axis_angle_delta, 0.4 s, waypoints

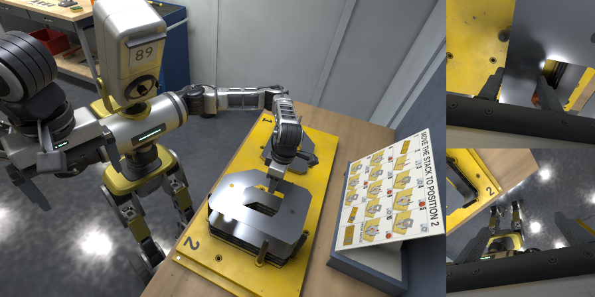R 332 -229 466, 0 0 -100, 0 -100 0, 110. L 441 240 171, 0 0 -100, 35 -94 0, 54. Base. Camera 675 -241 814, -50 50 -70, 68 73 4

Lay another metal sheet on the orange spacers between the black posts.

right position: 0.0 0.0 -0.1
left position: 0.1 0.1 -2.3; rotation: -0.92 -0.28 -0.28 0.3; gripper: 4.0
base: 0.0 0.0 0.1
